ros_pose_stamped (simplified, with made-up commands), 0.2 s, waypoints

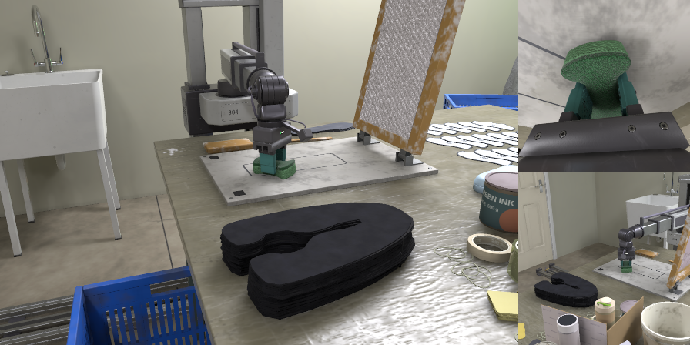R 661 -68 32, 0 1 -100, 65 -76 -1, 35. Base. Camera 1616 -385 387, -90 26 -35, 29 96 -3
pose: {position: {x: 0.6611, y: -0.0681, z: 0.0321}, orientation: {x: -0.939, y: -0.344, z: -0.001, w: 0.003}}
gripper: {position: 0.0354}
base: {forward: 0.0000, left: 0.0000, turn_left: 0.000}

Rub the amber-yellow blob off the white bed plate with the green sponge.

pose: {position: {x: 0.6619, y: -0.0779, z: 0.0320}, orientation: {x: -0.939, y: -0.344, z: 0.000, w: -0.001}}
gripper: {position: 0.0327}
base: {forward: 0.0000, left: 0.0001, turn_left: 0.000}
